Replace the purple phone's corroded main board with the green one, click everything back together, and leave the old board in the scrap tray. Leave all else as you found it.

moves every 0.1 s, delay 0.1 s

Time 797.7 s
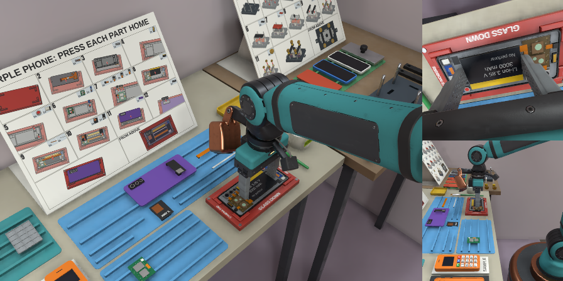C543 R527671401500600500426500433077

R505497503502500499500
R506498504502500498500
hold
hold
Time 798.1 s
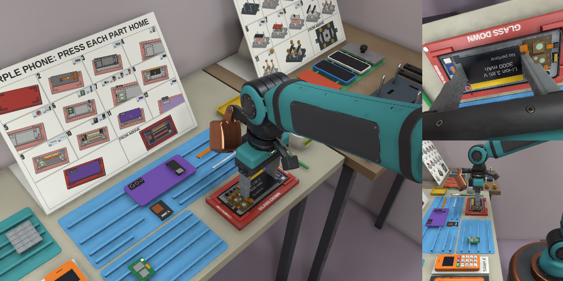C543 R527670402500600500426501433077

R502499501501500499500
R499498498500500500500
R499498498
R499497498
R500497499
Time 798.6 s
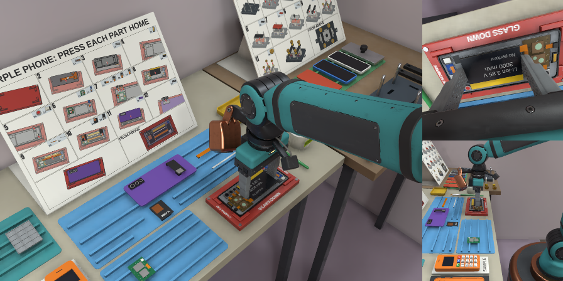C543 R527670401500600500426500433077

hold
hold
hold
R499495499500500500507
R495492499
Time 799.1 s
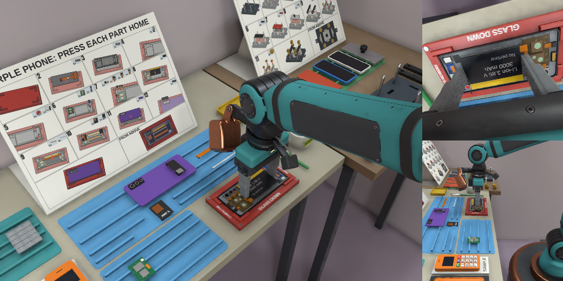C543 R527669401500600500426501433077

R485491500
R473491501
R457493503
R445496503500500501507
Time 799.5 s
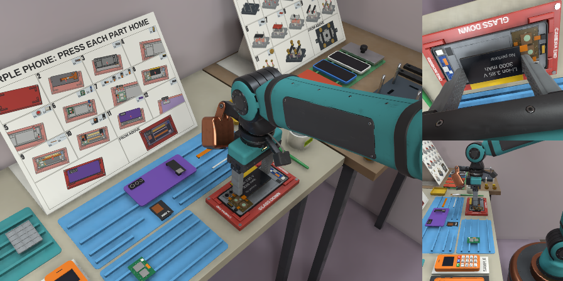C543 R520667402501600500426501433077

R438500503
R438504503
R447507502
R459510501
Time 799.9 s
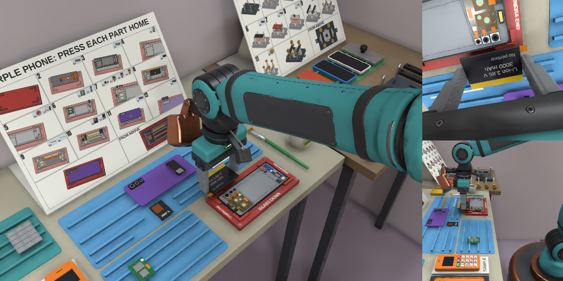C543 R504668403501600500426501433077

R474510501
R485511500
R493509500
R497506499
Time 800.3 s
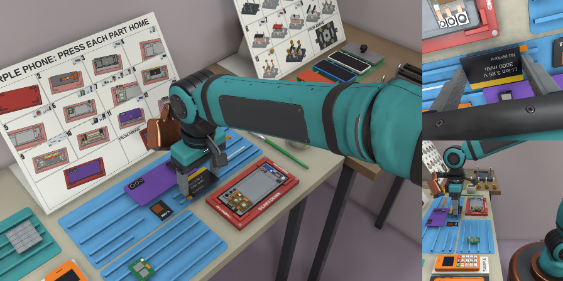C543 R495671404500600500426500433077

R499503499
R500501499
hold
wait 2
R501500499500500500510
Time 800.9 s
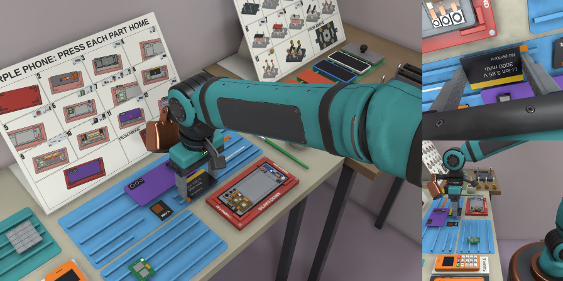C543 R494672404500600500426500433077

R501500499500500500506
hold
hold
R501498499500499500500
R501495499500497500500
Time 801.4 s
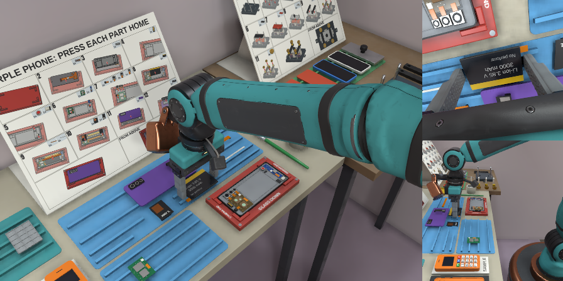C543 R494673404500600500426500433083

R501491499500494500500
R503488499500487500500
R505488498500481500500
R508489498500477500500
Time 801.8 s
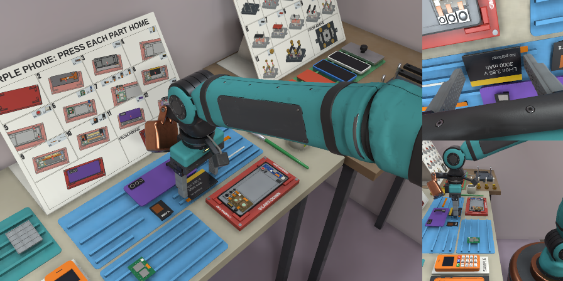C543 R495670404500600500434500425083

R510490497500475500460
R512492497500475500460
R512493497500474500460
R513495497500474500500
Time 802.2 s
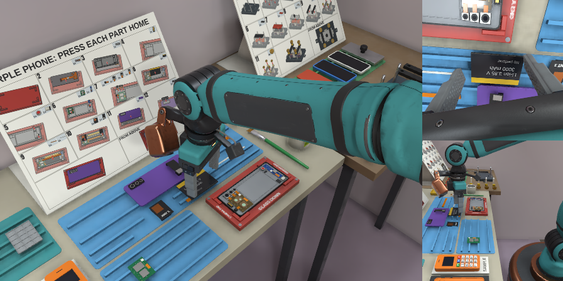C543 R498668403500600500456500410083

R513496497500474500500
R514496496500474500460
R514496496500474500466
R514496496500474500500
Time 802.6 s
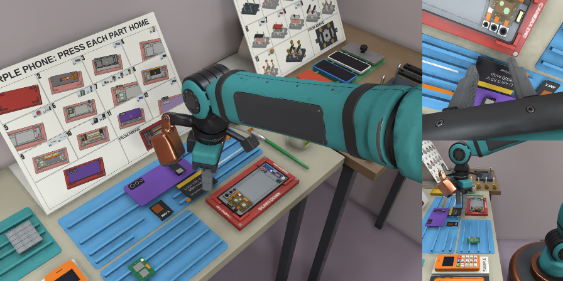C543 R502667402500600500480500402031

R514497497500475500500
R514498497500475500500
R514499497500475500500
R513499496500474500500
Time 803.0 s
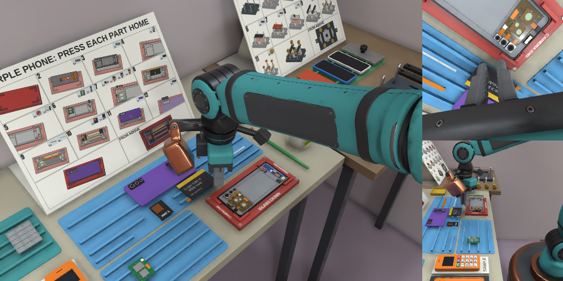C543 R506666401500600500511500401013

R514499496501474500500
R514499496501474500500
R514499497500474500500
R514499497500474499500
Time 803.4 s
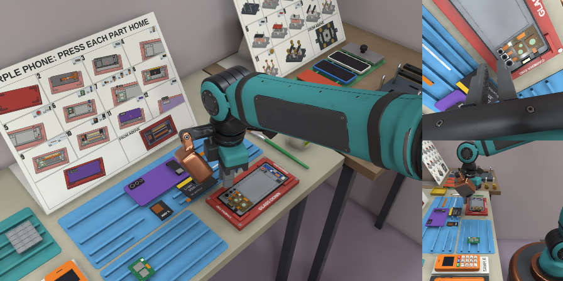C543 R510666400500600500538501408013

R513500497500474499500
R513501496500475500500
R512502496500478500500
R509501497500484500500
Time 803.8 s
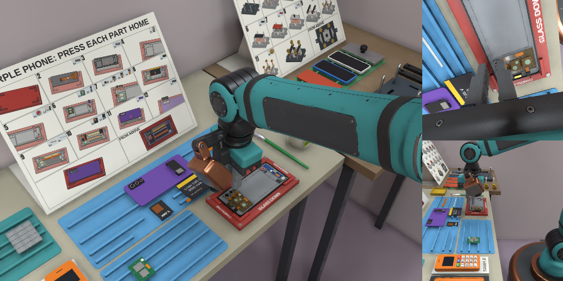C543 R514667399500600500562500421013

hold
hold
hold
hold
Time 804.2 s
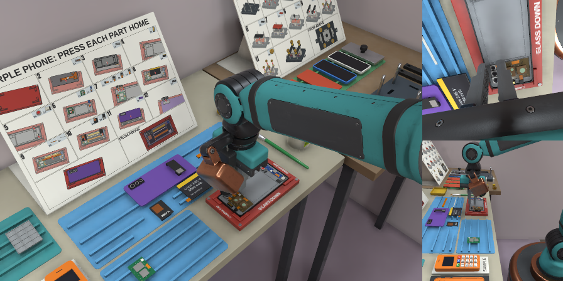C543 R515667399500600500568500426013

hold
R501502500
R501505500
R501507500
R500507499
R500506499
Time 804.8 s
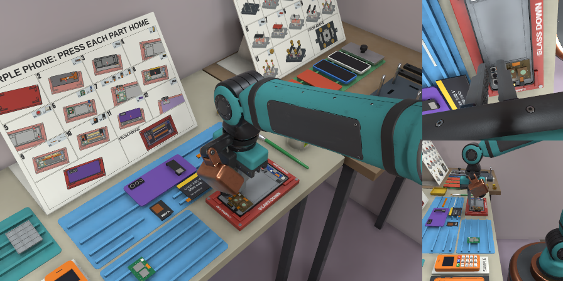C543 R516669399500600500567500426013

R500504499
R501503499
R501501499
hold
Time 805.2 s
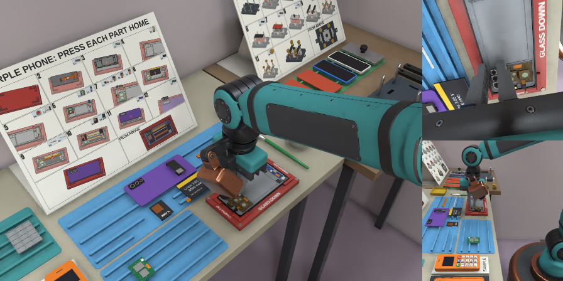C543 R515670399500600500567500426013

R501500499500500500497
hold
hold
R501500499500500500497
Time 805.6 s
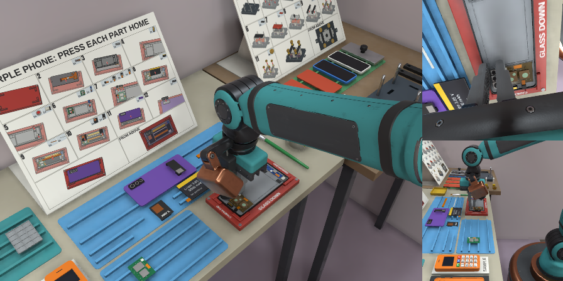C543 R515670399500600500567500426011

hold
hold
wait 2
R502500498499500499497
R503500497
